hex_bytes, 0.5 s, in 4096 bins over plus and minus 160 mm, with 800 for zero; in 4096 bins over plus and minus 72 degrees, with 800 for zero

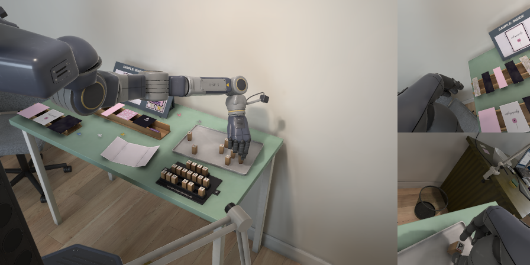R 153 756 958, 0 100 0, 10 0 -99, 11, tips 15 28 124, 15 65 126, 6 43 74, -10 41 66, -22 39 60. L -679 480 1219, 0 100 0, -30 0 -95, 96, tips 15 12 123, 21 -106 124, 4 -106 125, -13 -107 122, -28 -104 102. Base. Camera 801, 0 57 82, 100 0 0

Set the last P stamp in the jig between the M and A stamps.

7FF800883800800800E18800800800800800800800800800800800800800800800800800800800800800000800800800800800800800800800800800800800800800800800800
